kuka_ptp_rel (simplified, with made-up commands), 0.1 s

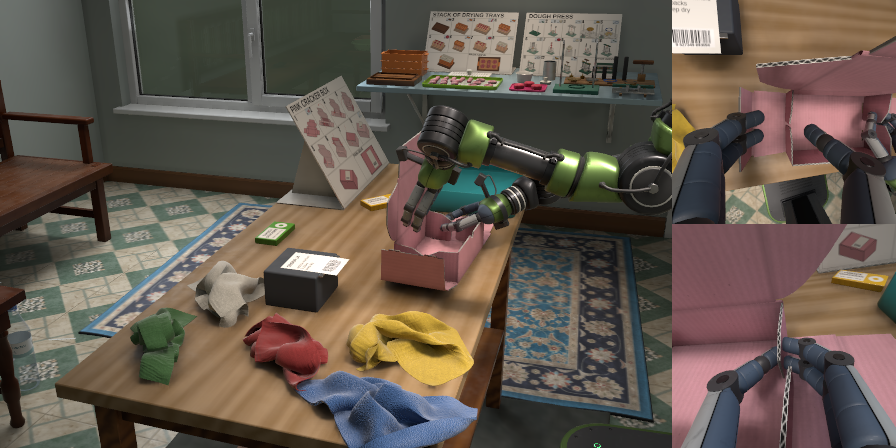R joints -7 -13 86 76 -27 25, 523 -144 819, 88 -13 -45, -16 -99 -2, 0, tips 0 -9 144, 12 5 144, -12 4 145. L joints -2 15 89 50 -95 79, 563 89 930, 32 -21 -93, -28 -95 12, 43, tips 0 31 145, 12 -29 147, -12 -30 147. Torso joints 668. Base. Camera 409 1473 1466, 21 -91 -37, -98 -22 -2

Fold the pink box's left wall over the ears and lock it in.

L: PTP_REL {A1 1.82, A2 1.00, A3 -1.75, A4 0.93, A5 -0.78, A6 -1.91}
L: GRIP(43.5)
